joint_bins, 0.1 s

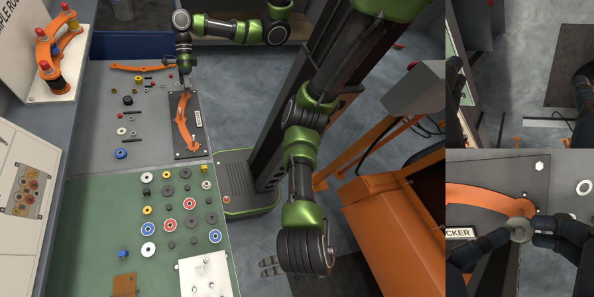R joints 7 -16 111 43 -99 86, 359 -173 71, 1 5 -100, 3 -100 -5, 22, tips 0 -19 129, 12 19 130, -12 20 131. L joints 64 -8 109 -40 -108 -77, 161 540 96, 3 8 -100, -100 7 -2, 126, tips 0 75 145, 12 -74 147, -12 -74 147. Torso joints 790. Base. Camera 417 519 702, -21 -49 -84, -97 20 12

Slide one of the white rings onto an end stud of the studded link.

128 129 120 128 133 123 14 128 128 128 128 128 128 128 128 128 128 128 128 128 128 128 255 128 128 128 128 128 128 128 128 128 128 128 128 128
